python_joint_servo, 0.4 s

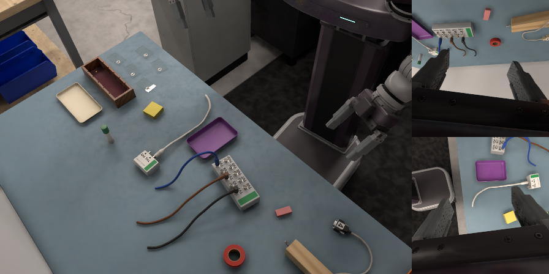R joints 40 32 -4 130 51 45 7, 361 -281 1136, 24 52 -82, 97 -10 22, 94. L joints 26 25 35 120 -54 -41 -8, 418 234 1053, 57 -30 -76, 55 83 9, 94. Torso joints 877. Camera 982 383 1838, -38 -43 -82, -66 75 -9
right.servo_j([0.699, 0.563, -0.070, 2.274, 0.899, 0.780, 0.125])
right.gripper.move(0.094)
left.servo_j([0.460, 0.439, 0.614, 2.096, -0.939, -0.712, -0.144])
left.gripper.move(0.094)
torso.move(0.877)

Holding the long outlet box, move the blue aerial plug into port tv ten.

right.servo_j([0.641, 0.578, -0.066, 2.266, 0.910, 0.737, 0.210])
right.gripper.move(0.036)
left.servo_j([0.450, 0.452, 0.633, 2.064, -0.948, -0.727, -0.224])
left.gripper.move(0.042)
